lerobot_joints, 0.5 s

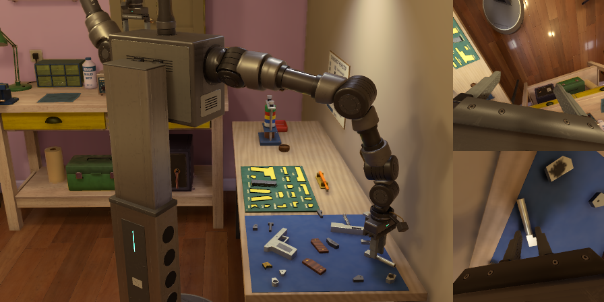R joints 44 86 -122 74 -13 13 15, 143 -736 19, 0 0 -100, -96 28 0, 27. L joints -4 139 22 116 -74 49 135, 366 429 578, 0 0 -100, 0 100 0, 110. Torso joints 866. Base. Camera -1204 -1049 863, 78 51 -36, 54 -84 0
{"right_j1.pos": 44.0, "right_j2.pos": 86.3, "right_j3.pos": -121.6, "right_j4.pos": 73.9, "right_j5.pos": -12.9, "right_j6.pos": 13.2, "right_j7.pos": 15.1, "right_grip.pos": 25, "left_j1.pos": -3.9, "left_j2.pos": 139.1, "left_j3.pos": 21.7, "left_j4.pos": 116.5, "left_j5.pos": -74.4, "left_j6.pos": 48.8, "left_j7.pos": 135.2, "left_grip.pos": 100, "t1.pos": 866.3, "forward.pos": 0.0, "left.pos": 0.0, "turn_left.pos": 0.0}

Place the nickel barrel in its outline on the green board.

{"right_j1.pos": 42.4, "right_j2.pos": 84.7, "right_j3.pos": -122.1, "right_j4.pos": 72.2, "right_j5.pos": -10.8, "right_j6.pos": 13.5, "right_j7.pos": 16.3, "right_grip.pos": 25, "left_j1.pos": -3.9, "left_j2.pos": 139.1, "left_j3.pos": 21.7, "left_j4.pos": 116.5, "left_j5.pos": -74.4, "left_j6.pos": 48.8, "left_j7.pos": 135.2, "left_grip.pos": 100, "t1.pos": 866.3, "forward.pos": 0.0, "left.pos": 0.0, "turn_left.pos": 0.0}
